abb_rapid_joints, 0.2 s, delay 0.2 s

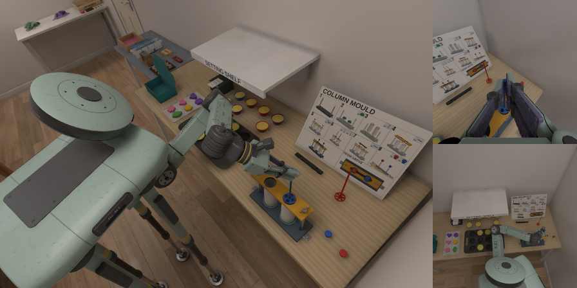R joints 14 109 53 120 107 94 -70, 357 -497 1145, 33 -75 -57, -91 -41 0, 4. Torso joints 593. Base. Camera -51 -628 1764, 49 48 -73, 54 -82 -18
MoveAbsJ [14.1,109.4,53.3,120.4,107.3,93.7,-69.9], vmax, fine, tool0;
g_MoveTo 4.4;
Set_torso [592.6];
Set_base [0.0,0.0,0.0];

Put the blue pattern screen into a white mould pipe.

MoveAbsJ [13.8,108.6,54.4,122.0,108.3,93.1,-71.0], vmax, fine, tool0;
g_MoveTo 0.4;
Set_base [-0.1,-0.1,0.0];
